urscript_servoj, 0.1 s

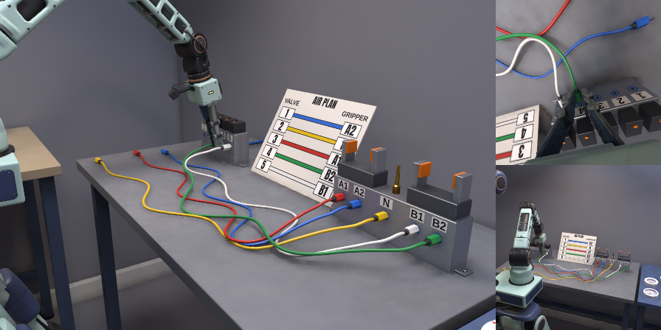R joints -19 47 -2 82 -5 37 22, 650 177 71, 25 0 -97, 1 100 0, 15. Torso joints 393. Base. Camera 19 -992 422, 51 80 -31, 84 -54 0
servoj([-0.3368, 0.8245, -0.0393, 1.4335, -0.0787, 0.6499, 0.3777])
rq_move(227)
set_torso([0.393])
set_base([0.000, 0.000, 0.0000])

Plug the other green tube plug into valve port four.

servoj([-0.3302, 0.8496, -0.0386, 1.3871, -0.0781, 0.6649, 0.3720])
rq_move(255)
set_base([0.000, 0.000, -0.0002])
